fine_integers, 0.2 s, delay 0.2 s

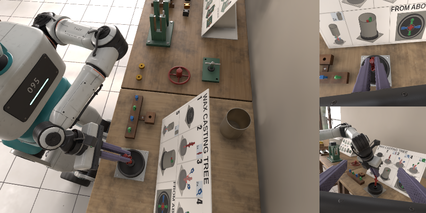R 247 -292 295, 59 80 -7, 80 -59 -7, 128. L 444 -84 123, 56 17 -81, 29 -96 0, 11. Base. Camera 629 -199 794, -17 43 -88, 95 30 -4
24662,-29191,29473,-17362,-8058,-15639,12800,44383,-8420,12296,-28793,-4193,-9262,1058,0,0,0

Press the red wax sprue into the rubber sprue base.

24645,-29190,29484,-17361,-8062,-15639,12800,44381,-8420,11877,-28809,-4178,-9262,0,-24,-2,1
